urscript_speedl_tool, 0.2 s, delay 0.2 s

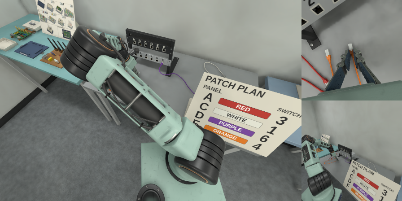R -107 617 608, 21 94 27, 77 1 -63, 12. Base. Camera 642, 0 85 53, 100 0 0

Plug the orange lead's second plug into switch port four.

speedl(in_tool([0.055, 0.019, -0.107, 0.01, 0.06, -0.14]), a=5)
rq_move(255)
set_base([0.000, 0.000, 0.00])
